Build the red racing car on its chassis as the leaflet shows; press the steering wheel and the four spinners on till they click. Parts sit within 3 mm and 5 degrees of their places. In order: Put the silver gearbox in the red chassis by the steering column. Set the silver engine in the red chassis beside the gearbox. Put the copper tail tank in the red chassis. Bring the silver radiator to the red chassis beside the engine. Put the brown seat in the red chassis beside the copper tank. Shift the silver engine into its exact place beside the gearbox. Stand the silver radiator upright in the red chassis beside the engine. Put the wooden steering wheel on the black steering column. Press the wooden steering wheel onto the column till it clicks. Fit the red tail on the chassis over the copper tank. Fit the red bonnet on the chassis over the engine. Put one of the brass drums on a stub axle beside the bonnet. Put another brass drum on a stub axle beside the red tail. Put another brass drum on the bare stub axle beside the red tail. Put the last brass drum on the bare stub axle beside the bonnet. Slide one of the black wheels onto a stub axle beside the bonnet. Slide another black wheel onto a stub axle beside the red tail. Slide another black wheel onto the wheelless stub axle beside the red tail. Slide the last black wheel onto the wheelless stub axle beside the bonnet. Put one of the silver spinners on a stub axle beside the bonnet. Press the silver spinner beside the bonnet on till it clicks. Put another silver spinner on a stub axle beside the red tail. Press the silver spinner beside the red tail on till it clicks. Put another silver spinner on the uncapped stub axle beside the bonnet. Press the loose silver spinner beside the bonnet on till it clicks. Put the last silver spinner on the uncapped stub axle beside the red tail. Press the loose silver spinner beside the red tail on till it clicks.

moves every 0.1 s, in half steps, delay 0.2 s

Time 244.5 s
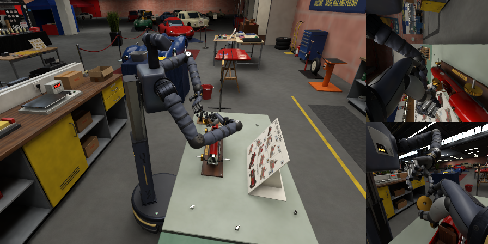C529 R538677566418552523493449586026t515518624i515573625m506544564r490543557l479541552e515668494 L529668575547567443566515573036t515489624i515418626m506456574r490460566l478461559e507589679

R502500499
hold
hold
hold
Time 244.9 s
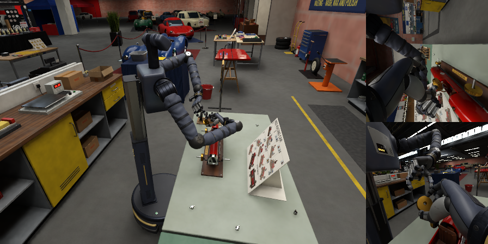C529 R538677566418551523493449586026t515517624i515573625m506544565r490543557l479541552e515668494 L529668575548567443566515573036t515489624i515418626m506456574r490460566l478461559e507589679

R499500498 L507510491
L517520481501502502500
L519524476
L518524479
L517522481
